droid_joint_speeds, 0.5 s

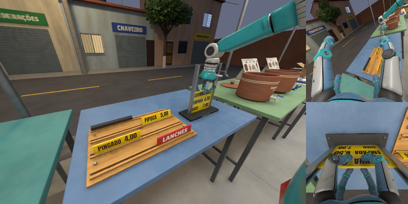R joints 58 87 -81 70 106 -64 -44, 431 -635 135, 5 -1 -100, 81 59 3, 31, tips 0 -23 123, 22 0 123, 0 22 123, -22 0 122. L joints 17 45 2 132 -89 49 -90, 415 177 395, 46 -88 -7, -82 -46 33, 126, tips 0 73 123, 73 0 123, 0 -73 123, -73 0 123. Torso joints 461. Base. Head -37 25. Camera 150 -55 338, 73 -54 -43, -60 -80 0

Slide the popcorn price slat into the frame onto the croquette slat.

[0.08, 0.34, 0.09, 0.41, -0.01, -0.12, 0.13, 0.66, 0.000, 0.007, 0.000, -0.004, 0.000, -0.001, 0.000, -0.002, -0.001, 0.004, 0.000, -0.001, 0.00, 0.00, 0.00, 0.00, 0.00, 0.00, 0.00, 0.00, 0.000, 0.000, 0.000, 0.000, 0.000, 0.000, 0.000, 0.000, 0.000, 0.000, 0.000, 0.000, 0.000, 0.000, 0.000, 0.000, 0.00, 0.00]
